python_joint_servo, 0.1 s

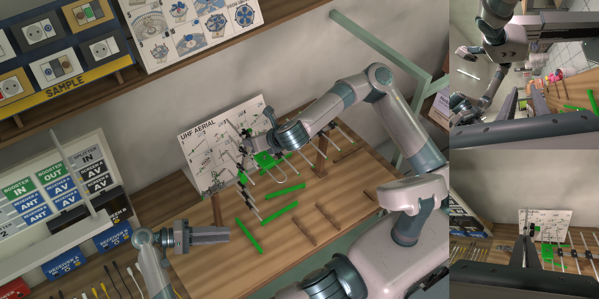R joints 120 4 -85 104 74 -90 -75, 594 133 514, 71 12 -69, 0 -98 -18, 7. L joints 30 57 -9 95 150 -107 -153, 422 338 363, -43 -89 -14, 0 15 -99, 34. Torso joints 753. Base. Camera -243 660 1666, 57 -30 -77, -53 -85 -6
right.servo_j([2.091, 0.074, -1.488, 1.815, 1.295, -1.571, -1.302])
right.gripper.move(0.007)
left.servo_j([0.518, 0.993, -0.164, 1.667, 2.620, -1.866, -2.676])
left.gripper.move(0.034)
torso.move(0.753)
base.move(0.000, 0.000, 0.000)

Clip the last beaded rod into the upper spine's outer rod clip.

right.servo_j([2.090, 0.079, -1.485, 1.816, 1.301, -1.570, -1.307])
right.gripper.move(0.000)
